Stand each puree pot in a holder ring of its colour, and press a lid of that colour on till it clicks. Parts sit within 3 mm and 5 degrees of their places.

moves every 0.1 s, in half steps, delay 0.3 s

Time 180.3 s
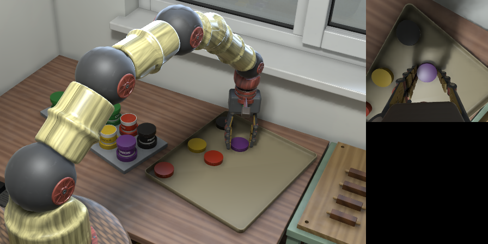C537 R550774586500600500600500500057e498644516

R453450512500498500500
R427448520
R403454529500498500500
R391462534500498500500
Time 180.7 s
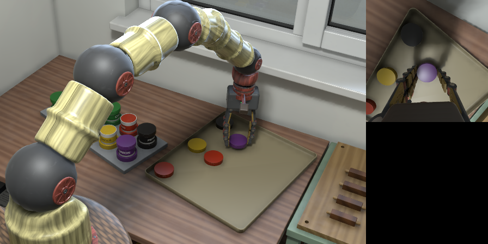C537 R547770586500600500600500500057e497642516

R385470533
R387472534500498503500
R385476533500496503500
R384480534
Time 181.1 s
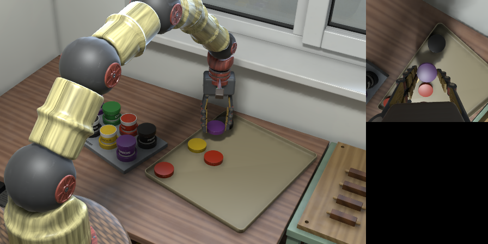C537 R528762593501600500600499501057e486633518

R384480534
R384480534501498502500
R384478534501496502500
R384480534
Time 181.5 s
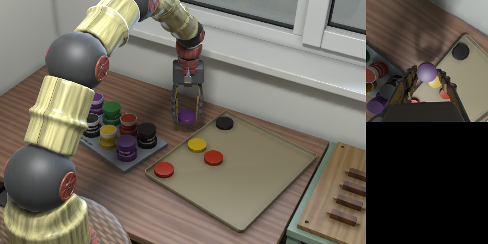C537 R508759600500600500600500503057e474628521

R385480536500498500500
R385480536500498500500
R384480534
R384480534501496502500
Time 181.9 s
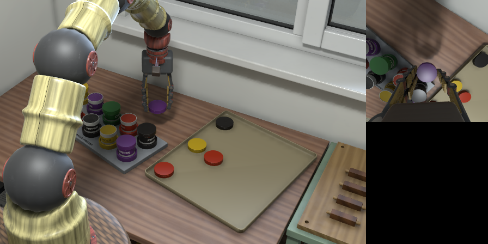C537 R482755609500600500600500505057e462626524

R385482536
R387486534
R396494530501498502500
R407498528
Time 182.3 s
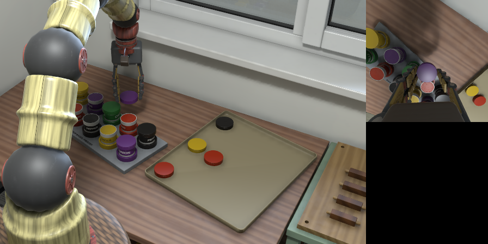C537 R458752617500600500600500507057e449626528

R427506520501498502500
R447512514
R469516507
R486514501
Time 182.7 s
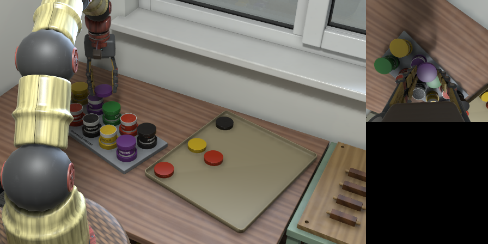C537 R438751624500600500600500508057e438630531

R496510498
R499506496
R500500497
hold
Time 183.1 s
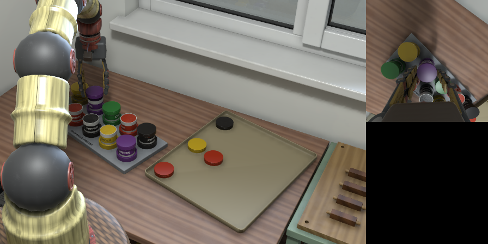C537 R432755626500600500600500508057e435634533

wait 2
R500500497
R500504497498500501500
R500508497
R500506497
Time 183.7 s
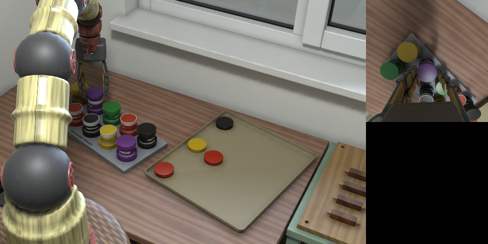C537 R432756626500600500600500508057e435634534

R502506496
R501502494
R499502496
hold
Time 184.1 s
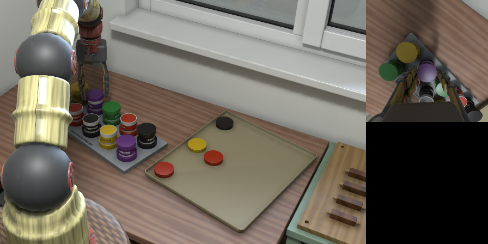C537 R432758626499600499600501508057e435636534

R500496497
hold
hold
hold
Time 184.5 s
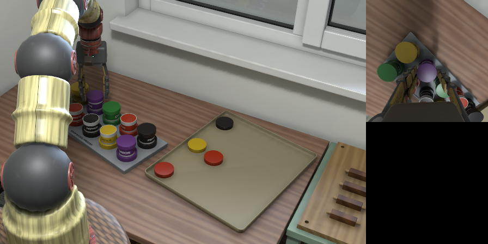C537 R432759626499600499600501508057e435637535

R500502497
R499510496
R499520493
R500528490
R500536487
R500544487
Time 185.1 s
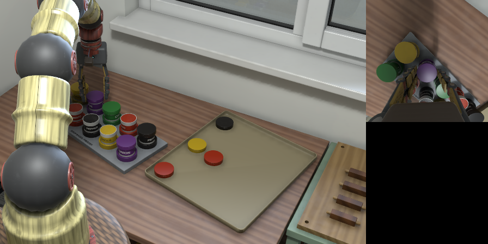C537 R432760626499600499600501508057e435637535

hold
hold
R500552484
R499558483
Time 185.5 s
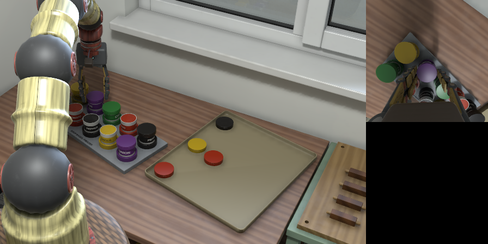C537 R432760626499600501600501508057e435638535

hold
hold
R500528490
R501504494
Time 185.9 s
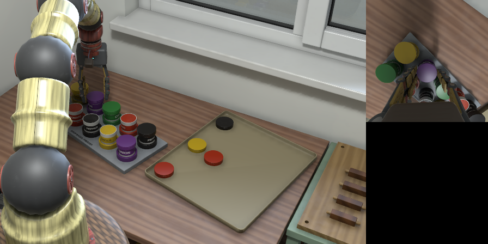C537 R432760626499600501600501508057e435639536

R499500496
hold
R499500493
hold
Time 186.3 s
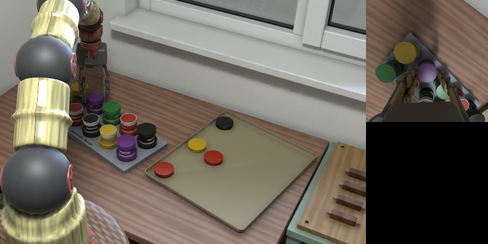C537 R432760626499600500600501508057e435639535

hold
R499494496500500500500
hold
hold
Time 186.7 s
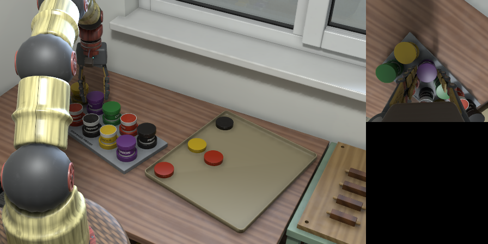C537 R432760626499600500600501508057e435638535

hold
R501494494500500500511
hold
hold
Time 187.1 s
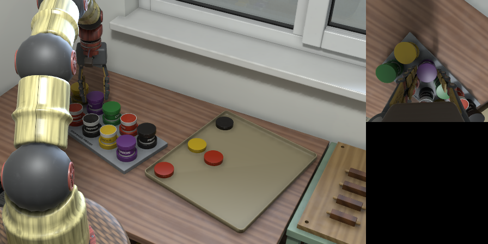C537 R432760626499600500600501508057e435637535

R500496497
hold
hold
R500490497
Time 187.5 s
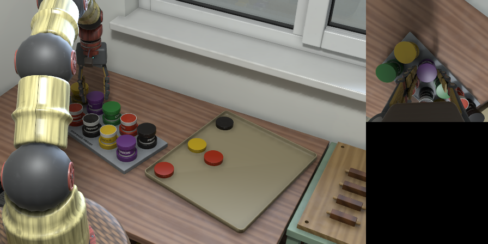C537 R432760626499600500600501508060e435637535

R500474497
R513460494501496502500
R547456491501490502500
R585464488500484500500
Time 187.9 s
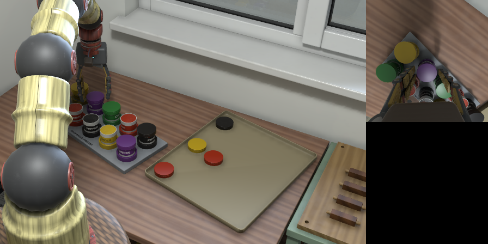C537 R432759626499600499600501508068e435637535

R612478487500478500500
R621492485500476500500
R623502484500474500500
R621508482500474500500
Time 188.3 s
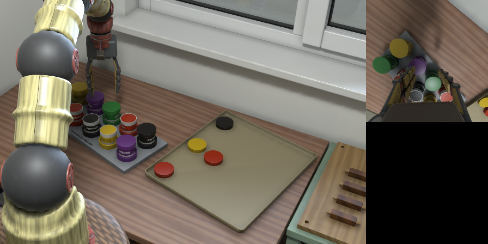C537 R443752624499600500599501516068e439632532

R621510482500474500500
R623510484502474499500
R623510484500474497500
R623510484500472497500
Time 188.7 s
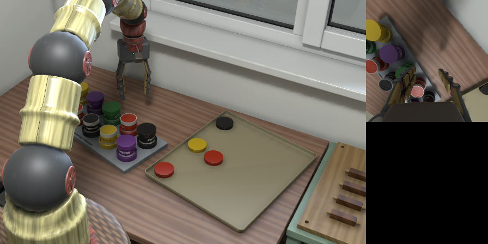C537 R468753621498600500594502534068e452631531

R621512482500474500500
R621510485500474500500
R621512482502474499500
R621514485502474499500
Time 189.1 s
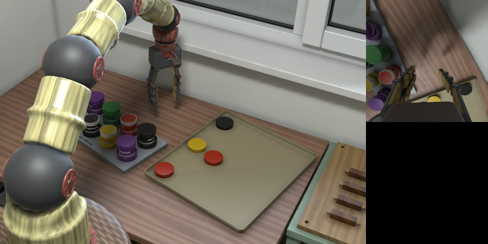C537 R490756619499600499587501549068e465635530

R620518483502474499500
R616522484502476499500
R603524484502478499500
R581528486500482497500
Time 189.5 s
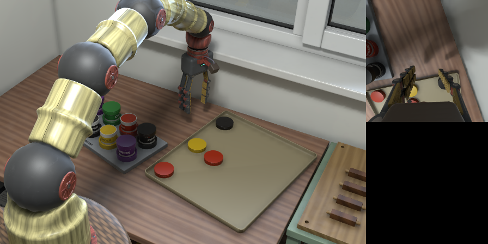C537 R517760615499600499576502565068e478642529

R555530492500488497500
R531528493
R512520496
R503510495
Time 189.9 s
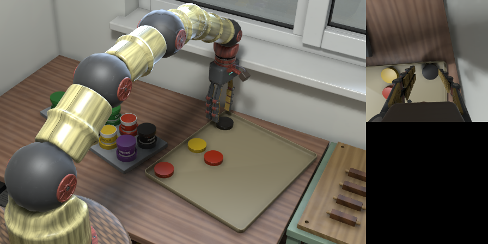C537 R537766613499600499565501576068e489653528

hold
R499498496
hold
hold
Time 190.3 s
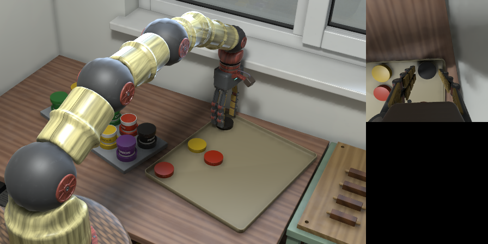C537 R539770613500600499564501577068e491658528

R499502496
R499508496
R499514496
R500514497
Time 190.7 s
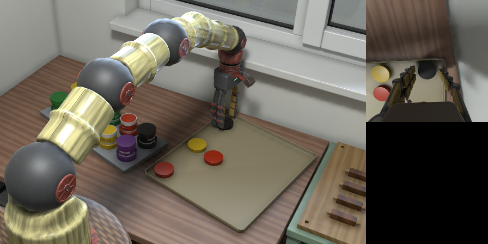C537 R539770613500600499565501576068e491659528

R500510497
R499506496
hold
R499498496
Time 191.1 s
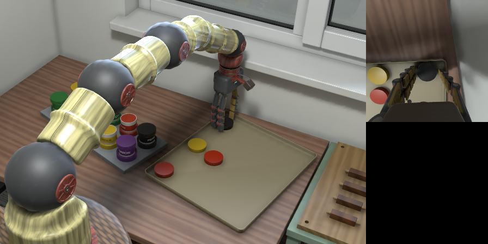C537 R540773613500600499565501576068e491661529

hold
hold
hold
R499496496500500500480
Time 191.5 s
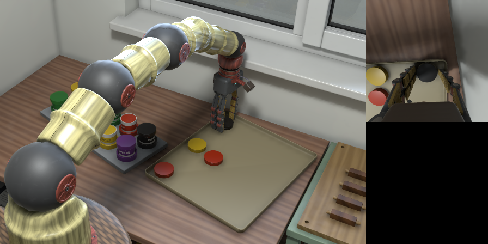C537 R540774613500600499565501576068e491662529

hold
hold
hold
hold
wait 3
